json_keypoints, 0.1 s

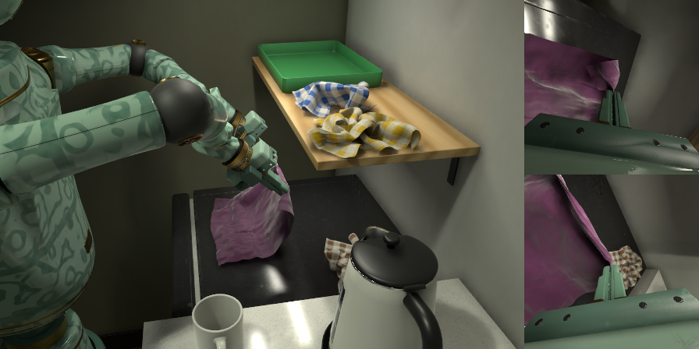R 567 68 163, 71 0 -70, 67 -30 68, 2. L 581 233 163, 70 -5 -72, 71 -5 70, 2. Base. Camera 348 -768 679, 18 86 -48, 98 -21 -1
{"right": {"points": [481.3, 68.1, 247.7, 559.4, 70.8, 156.1, 573.9, 64.3, 170.8]}, "left": {"points": [497.3, 239.4, 249.0, 588.8, 232.6, 170.8, 573.1, 233.7, 155.5]}, "base": [0.0, 0.0, 0.000]}

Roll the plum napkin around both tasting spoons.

{"right": {"points": [499.4, 65.4, 231.9, 578.3, 67.9, 141.0, 591.7, 61.9, 154.6]}, "left": {"points": [514.8, 237.8, 234.3, 607.1, 231.1, 157.0, 589.8, 232.3, 140.0]}, "base": [0.2, 0.0, 0.000]}
